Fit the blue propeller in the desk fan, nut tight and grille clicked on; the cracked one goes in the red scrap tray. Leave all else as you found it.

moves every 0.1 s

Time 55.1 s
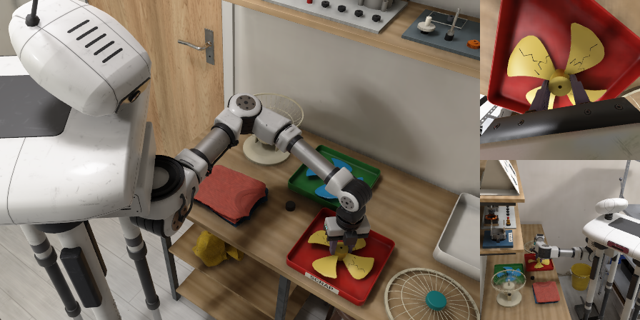C544 R572762431500600500599500511038e503681485

R500505500
hold
hold
R500502500500500500512
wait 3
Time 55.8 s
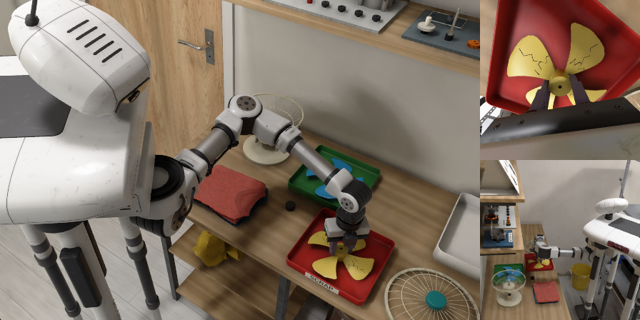C544 R572762431500600500599500511038e503681485

hold
hold
R499493501
R500482503500499500500
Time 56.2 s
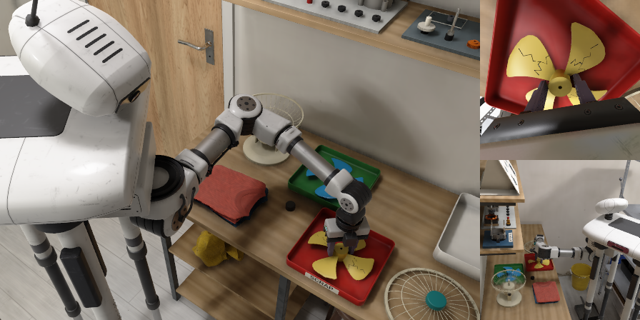C544 R572763431500600500599500511050e503681485

R501476512500498500500
R503477526500497500500
R505484541500496500500
R506489551500495500500
